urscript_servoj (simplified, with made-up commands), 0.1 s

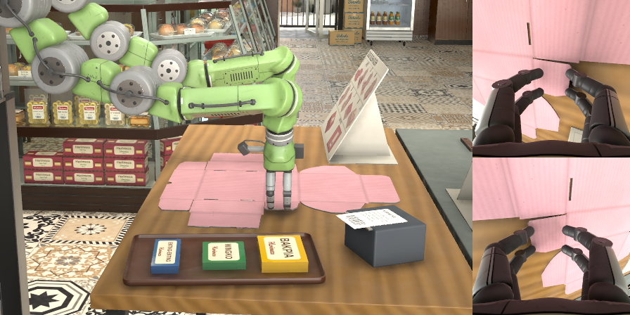R joints 6 32 32 32 160 119 47, 647 -170 37, 1 33 -94, 1 94 33, 43, tips 18 -34 147, 18 25 146, -18 25 146, -18 -36 147. L joints 6 37 15 46 64 -125 -49, 646 173 34, 0 -34 -94, 0 94 -34, 34, tips 18 30 146, 18 -20 144, -18 -20 144, -18 33 146. Torso joints 681. Base. Camera 651 -1790 571, -6 96 -27, 100 6 0
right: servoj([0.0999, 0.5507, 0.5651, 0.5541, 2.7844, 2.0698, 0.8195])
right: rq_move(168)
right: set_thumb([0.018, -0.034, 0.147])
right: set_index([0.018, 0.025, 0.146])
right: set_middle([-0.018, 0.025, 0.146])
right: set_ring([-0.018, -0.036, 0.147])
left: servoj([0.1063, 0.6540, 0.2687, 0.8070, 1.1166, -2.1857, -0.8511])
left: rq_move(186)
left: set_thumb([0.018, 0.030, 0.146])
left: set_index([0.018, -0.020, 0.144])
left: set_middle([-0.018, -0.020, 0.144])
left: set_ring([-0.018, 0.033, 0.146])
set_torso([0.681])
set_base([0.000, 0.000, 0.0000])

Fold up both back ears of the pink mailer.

right: servoj([0.0852, 0.5533, 0.5912, 0.5479, 2.7506, 2.1142, 0.8096])
right: rq_move(205)
right: set_thumb([0.018, -0.025, 0.145])
right: set_index([0.018, 0.020, 0.144])
right: set_middle([-0.018, 0.020, 0.144])
right: set_ring([-0.018, -0.023, 0.144])
left: servoj([0.0924, 0.6436, 0.3056, 0.8122, 1.1371, -2.2292, -0.8011])
left: rq_move(195)
left: set_thumb([0.018, 0.027, 0.145])
left: set_index([0.018, -0.022, 0.145])
left: set_middle([-0.018, -0.022, 0.145])
left: set_ring([-0.018, 0.025, 0.145])
set_base([0.000, 0.000, 0.0001])
